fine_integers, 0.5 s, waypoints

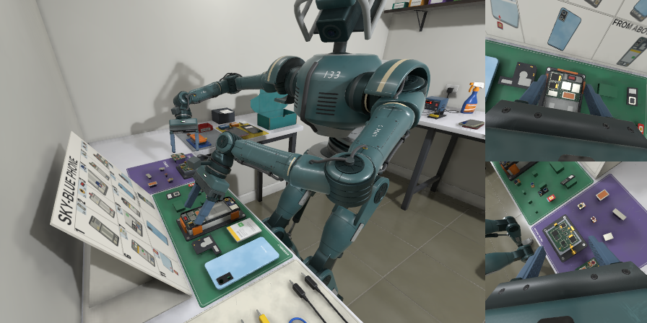R 461 -334 84, 22 53 -82, 93 -38 1, 83. L 559 25 50, 58 0 -81, 0 -100 0, 72. Base. Camera 696 536 454, -45 -77 -45, -86 51 -2
46103,-33371,8399,-22536,-15184,-7151,8309,55939,2515,4994,29887,31,9646,7201,0,0,0

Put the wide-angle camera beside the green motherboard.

46291,-30788,7827,-22538,-15184,-7151,4153,55034,8622,6435,29862,26,9721,8101,27,-52,3
